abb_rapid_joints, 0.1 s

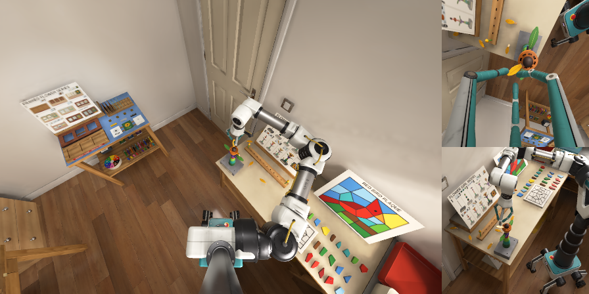R joints 100 36 -89 91 -89 91 118, 566 -85 335, 15 2 -99, -47 88 -6, 26, tips 0 -24 200, 8 5 196, -21 13 199. Torso joints 417. Base. Camera 53 -6 1156, 49 1 -87, 2 -100 0
MoveAbsJ [99.7,35.5,-88.7,91.5,-89.4,90.7,117.6], vmax, fine, tool0;
g_MoveTo 25.8;
Set_thumb [0.0,-24.4,199.6];
Set_index [7.6,4.7,196.3];
Set_middle [-21.1,12.5,199.1];
Set_torso [417.5];
Set_base [0.0,0.0,0.0];

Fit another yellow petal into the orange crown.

MoveAbsJ [99.7,35.3,-88.8,91.2,-89.4,90.7,117.6], vmax, fine, tool0;
g_MoveTo 25.3;
Set_thumb [0.0,-24.2,199.6];
Set_index [8.3,4.9,197.1];
Set_middle [-21.0,12.4,199.1];
Set_base [2.4,2.6,-0.3];
